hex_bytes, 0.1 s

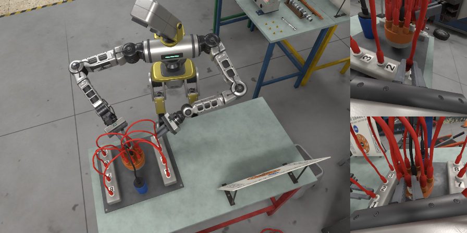R -315 1114 602, 59 41 -69, -76 0 -65, 14. L -175 1179 679, -80 41 -45, -49 0 87, 14. Base. Camera 1275, -6 83 56, 100 7 0

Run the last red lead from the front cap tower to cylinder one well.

7BE80081E800800800FFF7BB80581B800800800FFA800800800
